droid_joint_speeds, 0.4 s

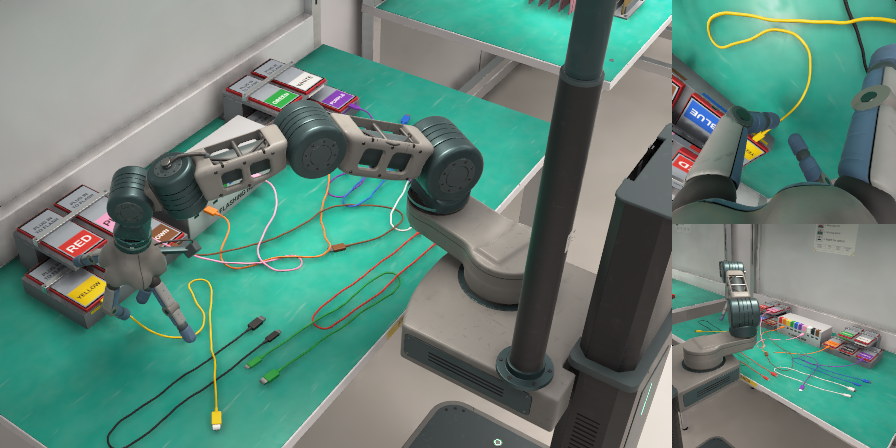R joints 14 -73 58 48 23 66 -54, 564 393 80, 18 0 -98, -3 100 0, 24, tips 0 -21 157, 124 0 138, 0 22 157, -125 0 137. Torso joints 563. Base. Camera -369 1107 1201, 44 -62 -64, -82 -58 0

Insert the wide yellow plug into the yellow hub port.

[0.31, -0.45, -0.18, 0.23, -0.38, -0.13, -0.59, 0.93, 0.000, 0.002, 0.000, 0.000, 0.000, 0.000, 0.000, -0.005, 0.000, 0.000, 0.000, 0.000, -0.007, 0.000, 0.000, 0.000]
